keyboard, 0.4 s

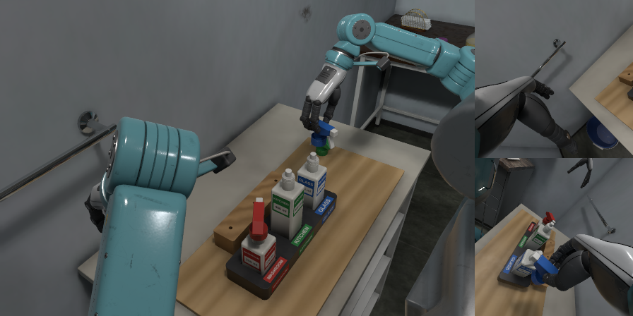R 173 524 786, 0 100 1, -79 1 -62, 16, tips 15 30 124, 21 61 125, 5 62 125. L -151 406 348, 0 100 0, 76 0 -65, 96, tips 15 12 123, 21 -106 124, 4 -106 125. Base. Camera 764, -2 62 79, 100 4 0

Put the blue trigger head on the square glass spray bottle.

R> a16 r19 s48 e3 x15
